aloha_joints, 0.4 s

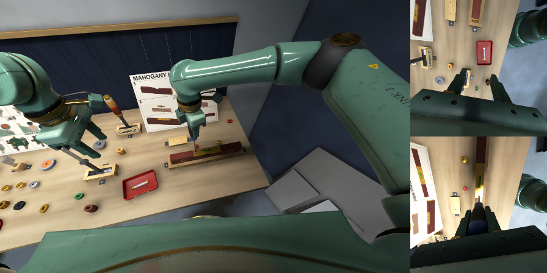R joints 97 8 -102 91 122 -94 -3, 419 18 231, 1 -1 -100, -91 -41 0, 29. L joints 114 72 -109 131 128 -101 4, 336 291 293, 1 -6 -100, -100 -8 0, 53. Torso joints 440. Base. Head -4 54. Camera 108 -4 627, 58 -4 -81, -6 -100 0
[1.985, 1.261, -1.897, 2.293, 2.231, -1.759, 0.067, 0.48, 1.695, 0.136, -1.784, 1.596, 2.121, -1.647, -0.053, 0.27, 0.440, 0.000, 0.000, 0.000, -0.063, 0.950]

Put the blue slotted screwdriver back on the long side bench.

[1.916, 1.138, -1.827, 2.272, 2.225, -1.372, -0.067, 0.54, 1.776, 0.224, -1.746, 1.706, 2.177, -1.594, 0.109, 0.00, 0.438, 0.000, 0.000, 0.000, -0.064, 0.949]
